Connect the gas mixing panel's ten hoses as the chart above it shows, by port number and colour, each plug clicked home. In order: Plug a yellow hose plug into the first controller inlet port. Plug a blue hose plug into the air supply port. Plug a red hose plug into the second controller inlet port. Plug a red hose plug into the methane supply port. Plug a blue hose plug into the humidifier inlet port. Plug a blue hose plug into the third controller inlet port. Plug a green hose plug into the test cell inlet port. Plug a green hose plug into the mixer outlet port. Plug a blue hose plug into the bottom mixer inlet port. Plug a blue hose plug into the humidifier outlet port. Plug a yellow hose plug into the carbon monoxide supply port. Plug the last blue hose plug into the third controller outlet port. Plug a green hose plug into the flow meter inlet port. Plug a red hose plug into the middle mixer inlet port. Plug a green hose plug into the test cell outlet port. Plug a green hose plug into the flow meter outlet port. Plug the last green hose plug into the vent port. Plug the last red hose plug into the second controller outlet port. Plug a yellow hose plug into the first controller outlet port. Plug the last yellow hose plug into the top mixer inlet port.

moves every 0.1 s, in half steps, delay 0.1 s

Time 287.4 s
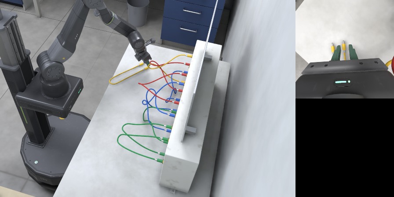C549 R519832605531593521557500418026e446704582

R496536501
R496532499
R496522499500502500500
R498512499
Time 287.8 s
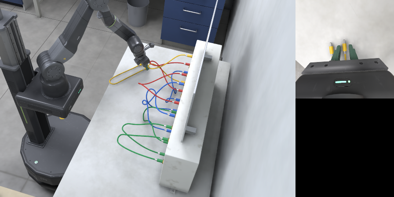C549 R518841606531593521557500418026e451708585

R498502499
hold
R497498497500500500474
hold
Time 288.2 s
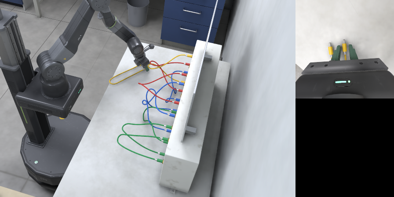C549 R518842606531593521557500417026e452709586

R498498499
hold
hold
hold
R498480499
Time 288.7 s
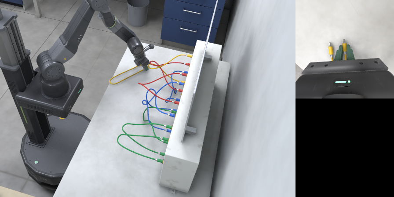C549 R518842606531593521556500417012e452709586

R494462500
R473452505
R454444511500502500500
R456424510500516500500
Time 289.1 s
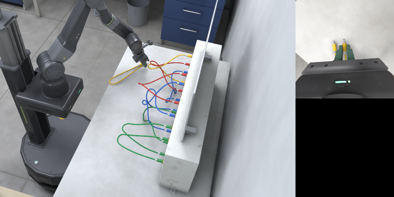C549 R514834607531593521556500417012e446704584

R470404507500532500500
R486388504500542500500
R498380499500548500500
R505378498500548500500
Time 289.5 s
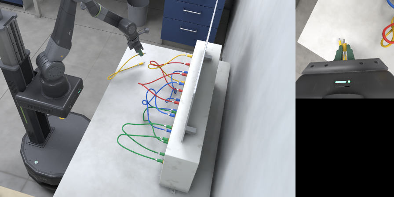C549 R509812608535593512534500406012e429694579

R508376494500544500500
R513376492502540501500
R518378491502534501500
R525380488499524502500
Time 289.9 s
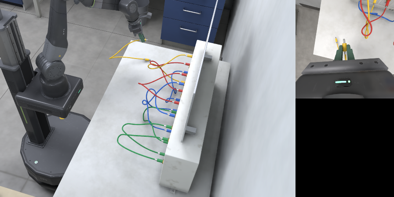C549 R511785607537593501502500400012e417688572

R533384484499516502500
R541386480500510500500
R548392477498506499500
R567418472500510500500
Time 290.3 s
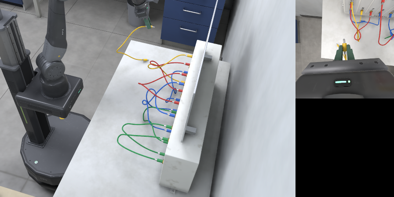C549 R519759604536593497490500400012e415687569

R583454467500516500500
R585514462500518500500
R575564456501518498500
R562580437499514497500
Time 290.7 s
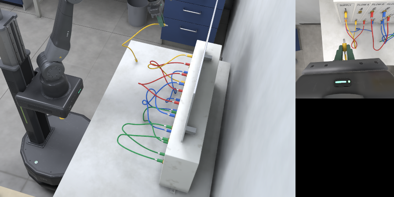C549 R539757595535593492477500403012e430693573

R552576418499508497500
R542572411
R538572414
R536580428500500500500
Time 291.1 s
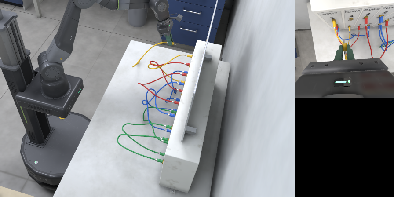C549 R548772579535593490474500404012e438696570

R535590447
R536586468
R538570483
R534538486
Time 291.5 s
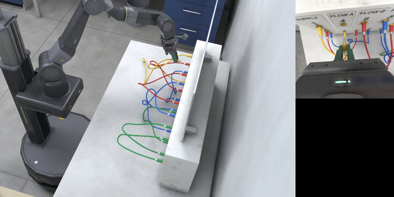C549 R558793568535593490473500404012e452704568

R529512489
R517498493
hold
hold
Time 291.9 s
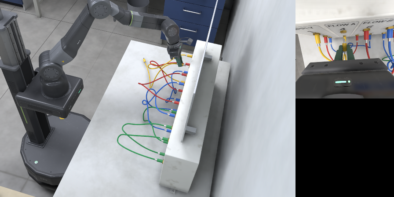C549 R563794567535593490473500404012e456707568

hold
hold
hold
R508498496502502501500
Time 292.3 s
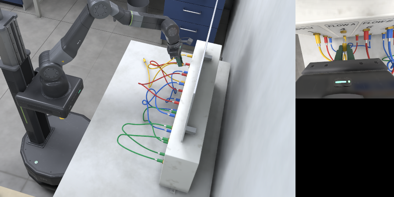C549 R562794567535593490473500404012e456707568

R519498494501504503500
R520500492
R517500493
R518496491
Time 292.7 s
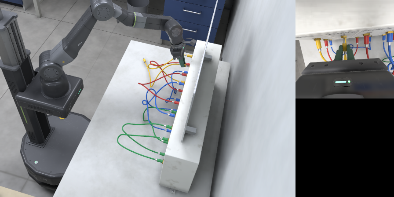C549 R567795566534594490472500404012e459709568

R522498493
R524498491
R524498491
R524498491
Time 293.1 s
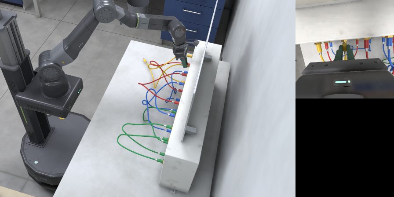C549 R569794565532594490472500404012e462712568

hold
hold
hold
R503498497
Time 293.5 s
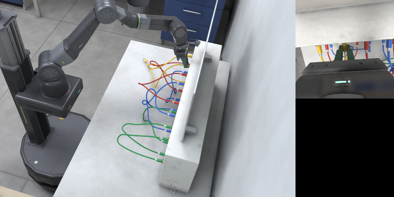C549 R570794565531594491472500404012e464714568

R494498500
R492498499
hold
hold
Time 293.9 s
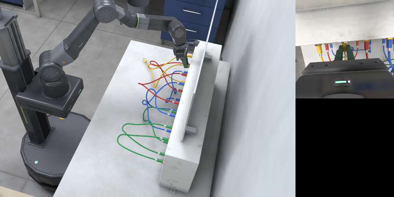C549 R570795565534594490472500404012e462712568

hold
hold
R494498500500500500514
hold
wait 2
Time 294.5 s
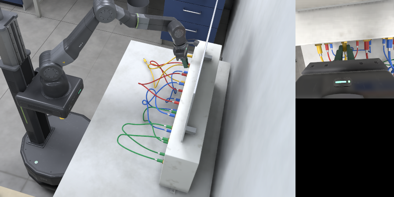C549 R570795565535593490472500404012e462712568

hold
hold
R496494499
R489478501
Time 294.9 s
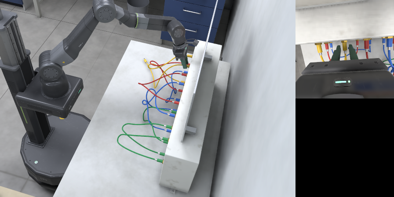C549 R570794565534593490472500404026e461711568

R478468507500492500500
R459466522500474500500
R441474537500458500500
R430482550500446500500
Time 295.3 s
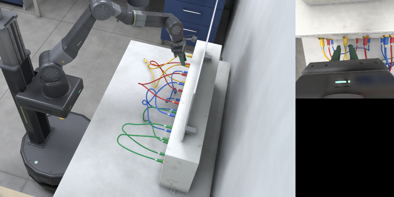C549 R565789568535594493481500402026e456707568

R425494559500438500496
R425506565500436500500
R426514566500436500487
R428520566502436501500
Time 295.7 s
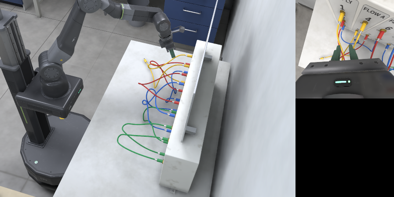C549 R547789583534593511532499405026e441697568

R428526566502436501481
R428530566500436500500
R428536566500436500500
R431540565502436501500
